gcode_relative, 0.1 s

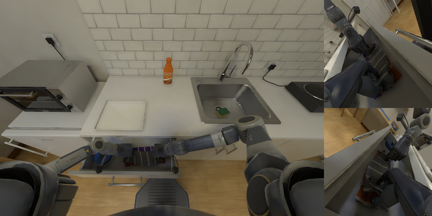R 307 22 790, 15 1 -99, 1 100 1, 23, tips 15 21 124, 15 73 125, 6 44 74, -10 40 66, -21 39 60. L 307 216 791, 15 -2 -99, 1 100 -2, 8, tips 15 -33 124, 15 -68 125, 6 -43 72, -10 -41 64, -21 -39 58. Base. Head 0 52. Camera 108 1 1540, 62 0 -78, 0 -100 0

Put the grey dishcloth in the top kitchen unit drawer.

T1 G91 G1 X-0.1 Y-0.1 Z2.4 A0.0 B0.0 C0.0 S22.5
T2 G91 G1 X0.4 Y0.2 Z2.4 A0.0 B0.0 C0.0 S7.4
